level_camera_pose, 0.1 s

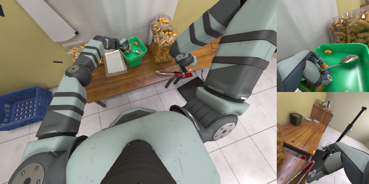R 300 489 393, 0 91 40, 99 -5 11, 81, tips 13 -10 103, 18 89 104, 3 90 105, -11 90 102. L -68 535 556, 51 86 2, -13 10 -99, 12, tips 15 -22 91, 14 -56 92, 5 -37 61, -8 -34 54. Camera 671, 0 93 36, 100 0 0
R575622348500591540599495511081t500500500i500500500m500500500r500500500 L483634389551586502487510401012t500500500i500500500m500500500r500500500

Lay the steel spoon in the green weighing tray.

L483633389551586502487510401014i500498500r500500501
